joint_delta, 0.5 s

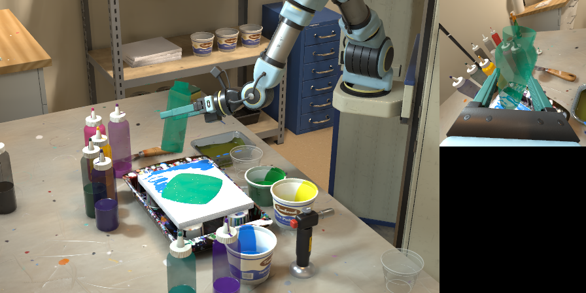R joints 15 35 -20 123 -112 48 10, 543 -581 974, 5 -94 -35, -89 12 -44, 57. Torso joints 636. Camera 2146 74 1786, -84 -27 -46, -31 95 0

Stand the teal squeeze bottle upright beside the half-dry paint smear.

R557490436540497483401491
